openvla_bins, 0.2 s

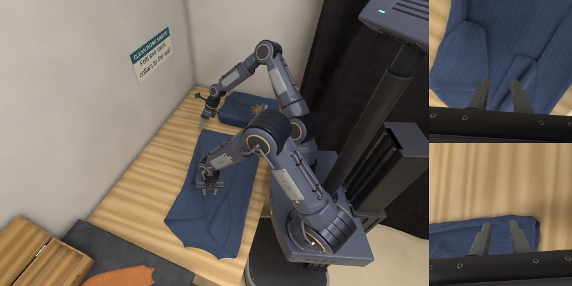R -72 -105 1284, -40 71 57, 20 -54 82, 30. L -21 210 984, -3 62 79, 100 -1 5, 34. Base. Camera 980, -5 -67 -74

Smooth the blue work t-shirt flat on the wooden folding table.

128 128 128 128 128 128 69 119 142 127 124 134 140 78 128 128 128
